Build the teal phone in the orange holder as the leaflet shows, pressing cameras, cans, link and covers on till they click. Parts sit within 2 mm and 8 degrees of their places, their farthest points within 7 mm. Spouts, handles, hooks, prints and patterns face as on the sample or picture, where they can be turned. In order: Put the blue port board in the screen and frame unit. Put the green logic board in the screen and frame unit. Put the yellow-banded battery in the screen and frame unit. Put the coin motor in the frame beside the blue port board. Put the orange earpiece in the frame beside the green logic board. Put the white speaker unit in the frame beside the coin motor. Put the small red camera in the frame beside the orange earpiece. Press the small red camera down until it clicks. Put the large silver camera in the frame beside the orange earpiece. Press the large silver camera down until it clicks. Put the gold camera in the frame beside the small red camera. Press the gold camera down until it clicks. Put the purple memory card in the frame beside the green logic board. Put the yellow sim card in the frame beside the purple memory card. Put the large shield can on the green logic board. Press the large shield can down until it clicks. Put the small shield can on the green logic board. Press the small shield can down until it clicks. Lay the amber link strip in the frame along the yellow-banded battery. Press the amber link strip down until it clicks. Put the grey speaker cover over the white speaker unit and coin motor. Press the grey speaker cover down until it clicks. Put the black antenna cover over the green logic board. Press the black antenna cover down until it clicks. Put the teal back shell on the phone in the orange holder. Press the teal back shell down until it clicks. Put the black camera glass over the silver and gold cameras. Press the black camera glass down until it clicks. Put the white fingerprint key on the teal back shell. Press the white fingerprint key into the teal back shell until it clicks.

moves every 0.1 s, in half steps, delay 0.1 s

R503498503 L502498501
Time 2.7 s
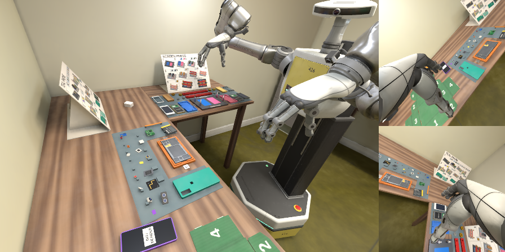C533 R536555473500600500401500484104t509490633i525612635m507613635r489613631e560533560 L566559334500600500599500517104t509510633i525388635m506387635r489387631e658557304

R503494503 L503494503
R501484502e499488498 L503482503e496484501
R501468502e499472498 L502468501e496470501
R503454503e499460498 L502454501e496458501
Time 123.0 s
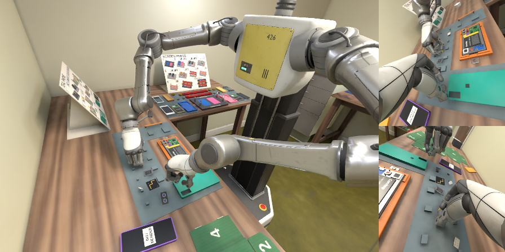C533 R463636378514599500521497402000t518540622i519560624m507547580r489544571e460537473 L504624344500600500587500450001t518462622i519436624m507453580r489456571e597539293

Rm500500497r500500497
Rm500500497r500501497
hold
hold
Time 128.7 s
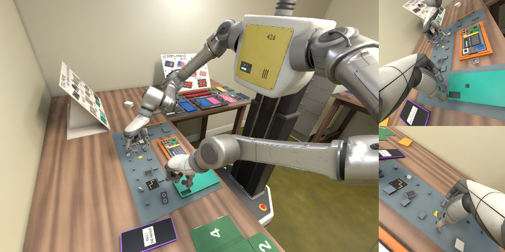C533 R460629386512598487422501438005t517535623i519566624m507547580r489543572e489591496 L504624344500600500587500450001t518462622i519436624m507453580r489456571e597539293

R504506501504532507500
R502504501503516503500
hold
R502500501
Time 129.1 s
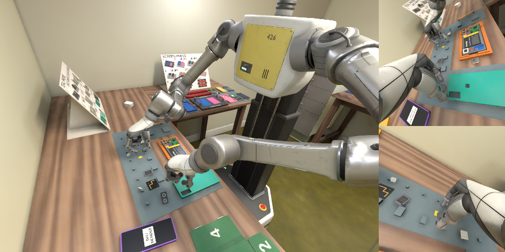C533 R460630386504599486408498460005t517535623i519566624m507547580r489543572e495597490 L504624344500600500587500450001t518462622i519436624m507453580r489456571e597539293

hold
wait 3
R499500504
hold
hold
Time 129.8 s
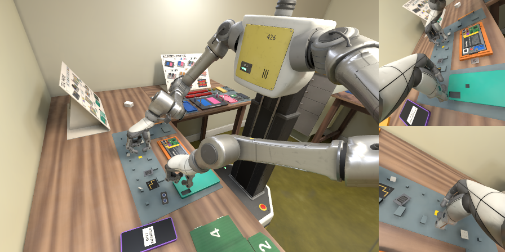C533 R460630386504599487408499460005t517535623i519566624m507547580r489543572e495597490 L504624344500600500587500450001t518462622i519436624m507453580r489456571e597539293

hold
R501510498
R503522495
R503526495
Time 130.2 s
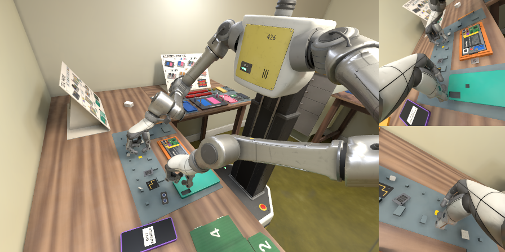C533 R460631386504599487408499460005t517535623i519566624m507547580r489543572e495597490 L504624344500600500587500450001t518462622i519436624m507453580r489456571e597539293

R501522498
R502516499
R502510499
hold
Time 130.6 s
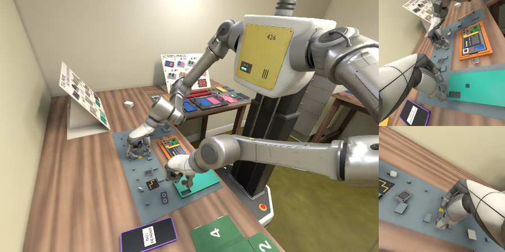C533 R460636385504599487408499460005t517535622i519566624m507547580r489543572e497598489 L504624344500600500587500450001t518462622i519436624m507453580r489456571e597539293

hold
R501500502
Rt500499500
Rt500502500i500499500
Rt501505500i500496500
hold
Rt501505500i501496500
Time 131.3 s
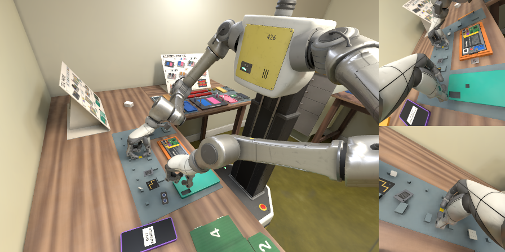C533 R460636385504599487408499460004t517536622i519566623m507547580r489543572e497598489 L504624344500600500587500450001t518462622i519436624m507453580r489456571e597539293

Rt500501500i500499500
Rt500503499i500497499m500500498r500500498
Rm500500497r500500497
Rm500500496r500500497
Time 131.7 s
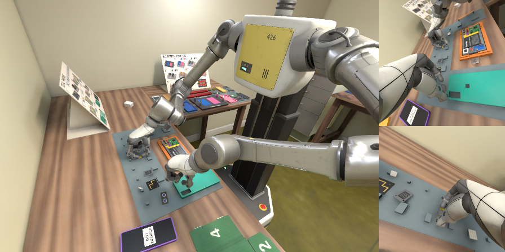C533 R460636385504599487408499460000t518540622i519563623m507547580r489543571e497598489 L504624344500600500587500450001t518462622i519436624m507453580r489456571e597539293

Rm500500496r500500497
hold
Rm500501497r500501497
hold
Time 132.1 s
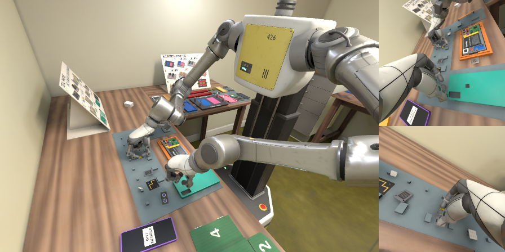C533 R460636385504599487408499460000t518540622i519563623m507547575r489544567e497598489 L504624344500600500587500450001t518462622i519436624m507453580r489456571e597539293

R501492502
R501484504498500501500
R501470504495498497500
R507462509490496494500
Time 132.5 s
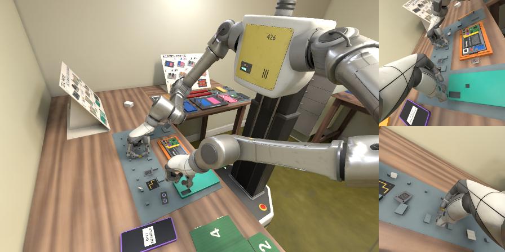C533 R460635385504599486408498460000t518540622i519562624m507548573r489544565e497598489 L504624344500600500587500450001t518462622i519436624m507453580r489456571e597539293

R527460523485496492500e501500539
R553470539482496488500e517508560
R570484551480494487500
R578494555477494486500
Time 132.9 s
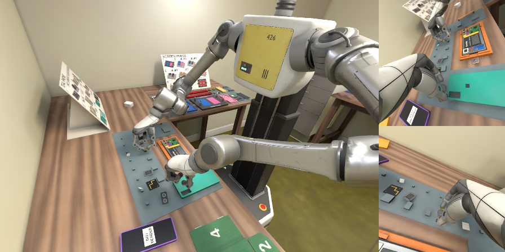C533 R466628389510597477409500458000t518540622i519562624m507548573r489544565e498599497 L504624344500600500587500450001t518462622i519436624m507453580r489456571e597539293

R577500553477494486500
R570504549480494487500
R554510537485494490500
R536514525490496493500
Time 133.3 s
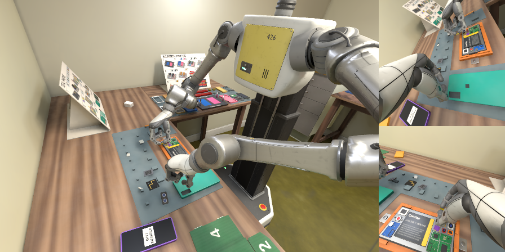C533 R482627399520591463411501454000t518540622i519562624m507548573r489544565e510603514 L504624344500600500587500450001t518462622i519436624m507453580r489456571e597539293

R518514512494498493500
R505514505495498495500e501498512
Re496496507
R501504504
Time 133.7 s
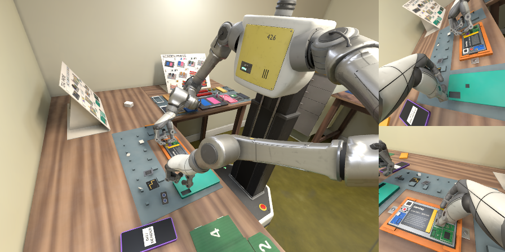C533 R486631402525587458412502452000t518540622i519562624m507548573r489544565e515603520 L504624344500600500587500450001t518462622i519436624m507453580r489456571e597539293

hold
hold
R504502499500504500500
R506506498500506500500
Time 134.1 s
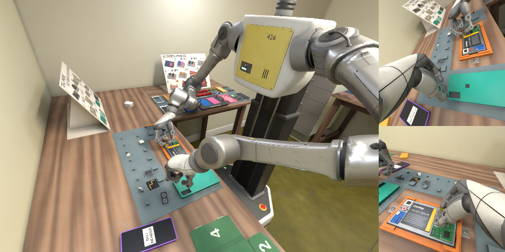C533 R486631402525587458412502452000t518540622i519562624m507548573r489544565e515603521 L504624344500600500587500450001t518462622i519436624m507453580r489456571e597539293

R506506498
R502504501
R501502502
hold
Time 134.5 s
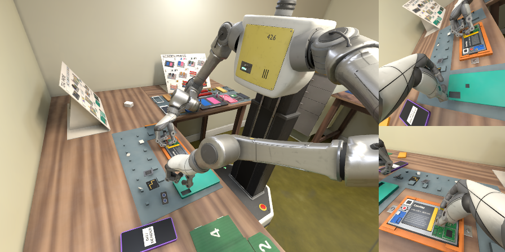C533 R487632402524587458411502454000t518540622i519562624m507548573r489544565e517605520 L504624344500600500587500450001t518462622i519436624m507453580r489456571e597539293

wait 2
Rt500500499i500500499m500500502r500500502
Rt500497500i500502500m499501504r500499505
Rt499496500m499499507r500499506
Ri499503501m500498505
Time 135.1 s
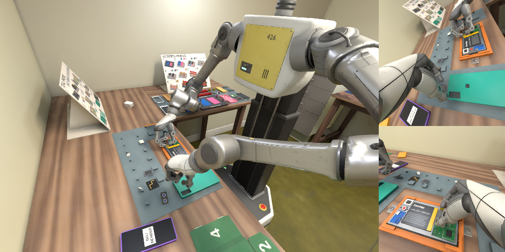C533 R487632402524587458411502454001t518539622i519564623m507548576r489544569e517605520 L504624344500600500587500450001t518462622i519436624m507453580r489456571e597539293

Rt499496501m500499503
R502496501
R502492501
R501486502
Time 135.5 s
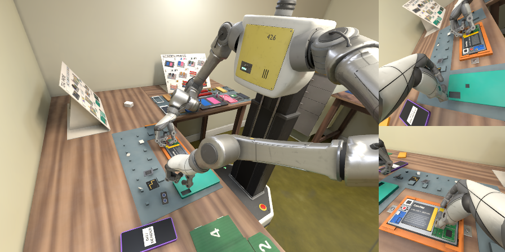C533 R487632402524587458411502454004t517536622i518566624m507546580r489543572e517605520 L504624344500600500587500450001t518462622i519436624m507453580r489456571e597539293

R500480500t500501500i500499500
R500482500
hold
hold
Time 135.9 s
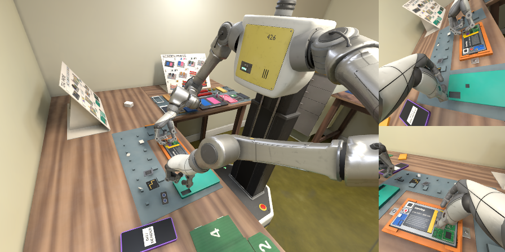C533 R487629401524587458411502454004t517536622i518566624m507547580r489543572e516604520 L504624344500600500587500450001t518462622i519436624m507453580r489456571e597539293

hold
R491486505505500503500t500497500i500503500
R475474507510498507500
R447476513516498512500
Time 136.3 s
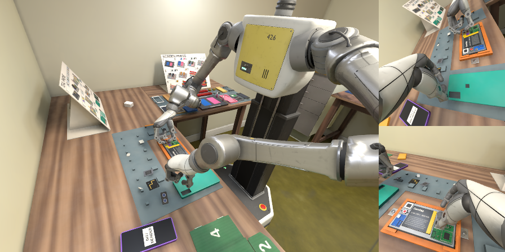C533 R486627402523589460411502454006t517535622i518567624m507547580r489543572e515604519 L504624344500600500587500450001t518462622i519436624m507453580r489456571e597539293

R422488520523498514500
R405494523526498518500e425454490
R403494523526496518500
R417498521521498515500
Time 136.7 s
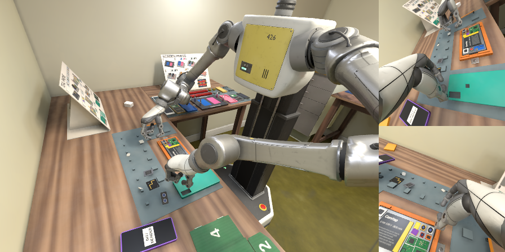C533 R468625406513596475412500452008t517533622i518569624m507547580r489543572e502597517 L504624344500600500587500450001t518462622i519436624m507453580r489456571e597539293

R436500516516498512500
R461508511513500509500
R481512507508500506500
R495510504
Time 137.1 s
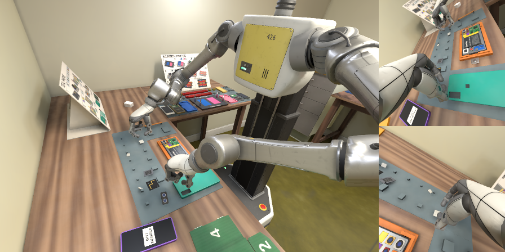C533 R456626409507599485413499451008t517533622i518569624m507547580r489543572e494591516 L504624344500600500587500450001t518462622i519436624m507453580r489456571e597539293

R499502502502500501500
hold
hold
R502512499
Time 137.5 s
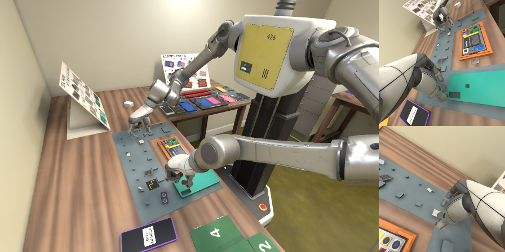C533 R455627410506599487413499451008t517533622i518569624m507547580r489543572e494591515 L504624344500600500587500450001t518462622i519436624m507453580r489456571e597539293

R503524497
R503526497
R503520497
R504514499
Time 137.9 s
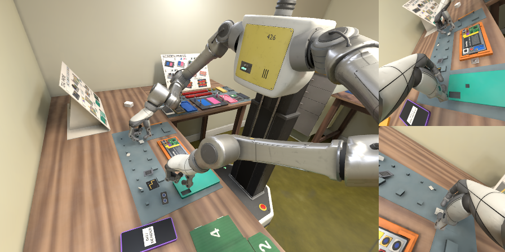C533 R456632409506599488413499451008t517533622i518569624m507547580r489543572e495592514 L504624344500600500587500450001t518462622i519436624m507453580r489456571e597539293

R502510499
hold
hold
R502500501
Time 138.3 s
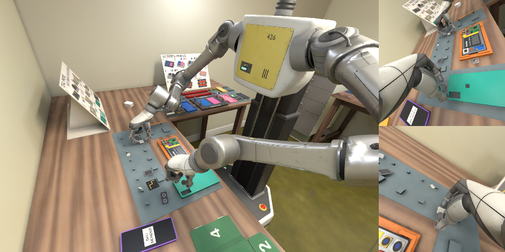C533 R456634409506599488413499451008t517533622i518569624m507547580r489543572e496593514 L504624344500600500587500450001t518462622i519436624m507453580r489456571e597539293

hold
Rt500502500i500497500
Rt501505500i500494500
Rt501505500
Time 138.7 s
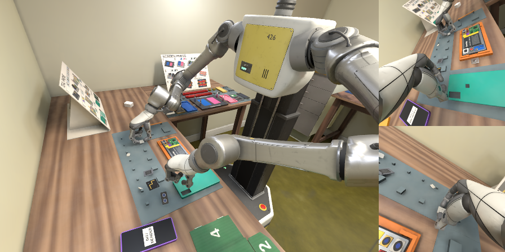C533 R456634409506599487413499451008t517533622i518568624m507547580r489543572e496593514 L504624344500600500587500450001t518462622i519436624m507453580r489456571e597539293

Rt501505500i501495500
R501498502t500503499i500497498r500500499
Rt500503498i500496497m500500497r500500497
Ri500496497
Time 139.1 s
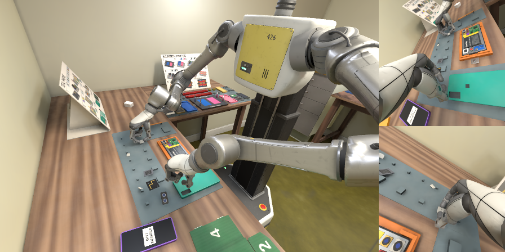C533 R456634409506599487413499451004t517536623i519565625m507547580r489543571e496593514 L504624344500600500587500450001t518462622i519436624m507453580r489456571e597539293

Rm500500497r500500497
Rm500500497r500500497
hold
hold
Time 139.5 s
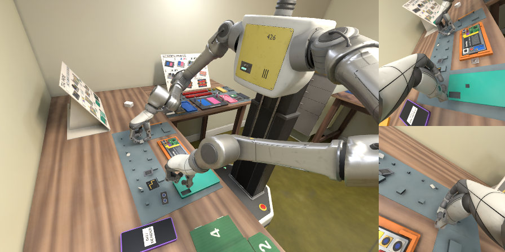C533 R456634409506599487413499451005t517535622i518565624m507547575r489544567e496593514 L504624344500600500587500450001t518462622i519436624m507453580r489456571e597539293

R501490502m500501499r500501499
R502482501
R509472504500502500500
R524466504500504500500
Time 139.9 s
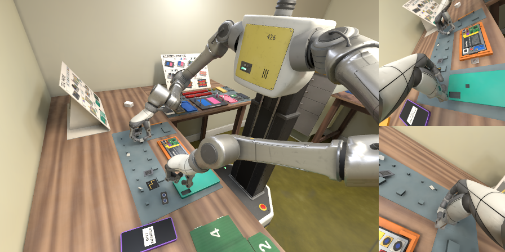C533 R456632409506599487413499451005t517535622i518565624m507548574r489544566e496593514 L504624344500600500587500450001t518462622i519436624m507453580r489456571e597539293

R554472508e510508506
R582486510500504500500e527518507
R599496514500506500500e541530507
R606498514500506500500e549534503
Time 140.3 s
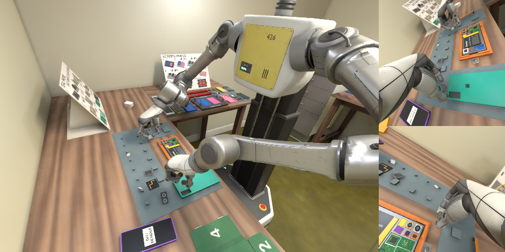C533 R468627410505599487411498454005t517535622i518565624m507548574r489544566e498595515 L504624344500600500587500450001t518462622i519436624m507453580r489456571e597539293

R603500513500504500500e550534501
R594500511500504500500e549530497
R573504509e538524496
R550508507e528516496
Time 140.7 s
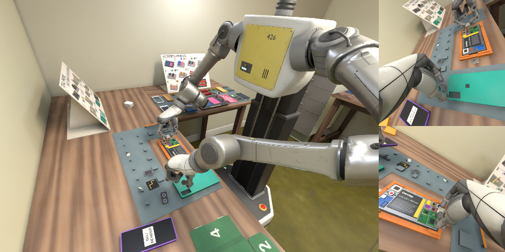C533 R489627413504599486410498457005t517535622i518565624m507548574r489544566e509602516 L504624344500600500587500450001t518462622i519436624m507453580r489456571e597539293

R526512503e516510498
R513514503499502498500e508504500
R505510503i500497499e502500499
R501504502500500500500e499498498
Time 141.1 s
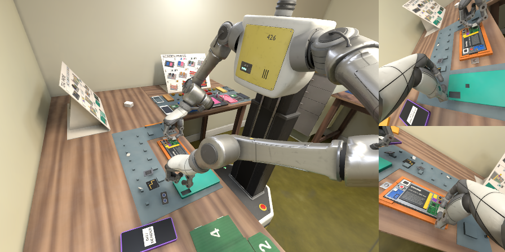C533 R494630413504599486409498458005t517535622i518565624m507548574r489544566e514604516 L504624344500600500587500450001t518462622i519436624m507453580r489456571e597539293

R501500502
hold
R501498502500498500500
R500502500500492500500
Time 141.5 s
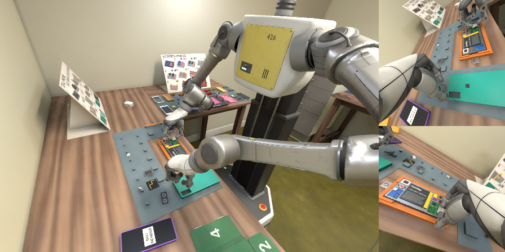C533 R493630413504599486409498458005t517535622i518565624m507548574r489544566e514604517 L504624344500600500587500450001t518462622i519436624m507453580r489456571e597539293

R502504499500486500500
R502506499500488500500
R502506501
hold
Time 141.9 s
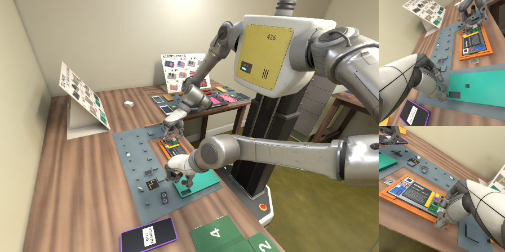C533 R494631413505599487413498451005t517535622i518565624m507548574r489544566e512603518 L504624344500600500587500450001t518462622i519436624m507453580r489456571e597539293

hold
hold
R499498502
hold
